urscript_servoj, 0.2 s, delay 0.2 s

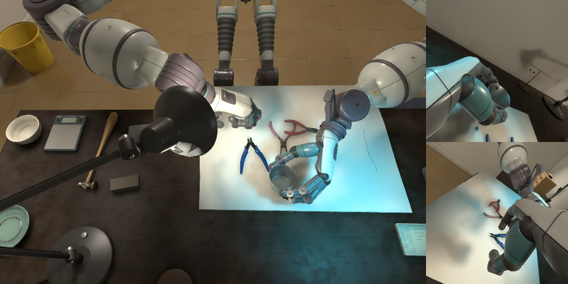R joints 118 49 -83 109 107 -60 -37, 668 -69 79, 0 2 -100, -1 100 2, 35, tips 23 20 140, 23 97 142, 8 54 93. L joints 105 53 -85 110 13 -26 141, 829 50 78, 26 -87 -41, -96 -29 0, 54, tips 22 -20 153, 30 -94 154, 6 -95 153. Torso joints 275. Camera 1100 -86 741, -50 -5 -87, -3 100 -5
servoj([2.0574, 0.8614, -1.4541, 1.9053, 1.8646, -1.0445, -0.6439]) # right
rq_move(180) # right
set_thumb([0.023, 0.020, 0.140]) # right
set_index([0.023, 0.097, 0.142]) # right
set_middle([0.008, 0.054, 0.093]) # right
servoj([1.8298, 0.9197, -1.4917, 1.9217, 0.2204, -0.4602, 2.4690]) # left
rq_move(139) # left
set_thumb([0.022, -0.020, 0.153]) # left
set_index([0.030, -0.094, 0.154]) # left
set_middle([0.006, -0.095, 0.153]) # left
set_torso([0.275])

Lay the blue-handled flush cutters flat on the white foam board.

servoj([2.0762, 1.0158, -1.4291, 2.0197, 1.8591, -1.0360, -0.5416]) # right
rq_move(169) # right
set_thumb([0.022, 0.016, 0.148]) # right
set_index([0.022, 0.101, 0.150]) # right
servoj([1.8011, 0.8109, -1.4564, 1.8772, 0.2032, -0.4714, 2.4594]) # left
rq_move(171) # left
set_thumb([0.022, -0.029, 0.152]) # left
set_index([0.030, -0.086, 0.153]) # left
set_middle([0.006, -0.093, 0.153]) # left
